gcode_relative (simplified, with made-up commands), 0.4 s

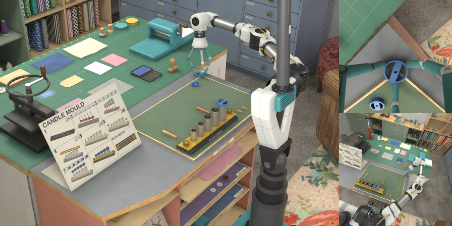R 683 -348 879, -19 15 -97, -94 -31 13, 45, tips 0 -29 199, 26 15 199, -25 14 199. Base. Camera -804 1681 2275, 54 -64 -55, -76 -65 1

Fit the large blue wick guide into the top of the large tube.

G91 G1 X-26.1 Y26.8 Z31.2 A-1.2 B-0.3 C-2.2 S30.7
M100 (middle) -0.2 1.0 0.3
